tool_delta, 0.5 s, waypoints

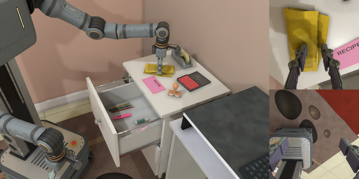R -282 864 462, 0 100 0, -41 0 -91, 106. L 131 749 1009, 0 100 0, -7 0 -100, 32. Camera 1048, 0 67 75, 100 0 0

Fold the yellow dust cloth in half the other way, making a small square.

R500500500500500500500 L500500510
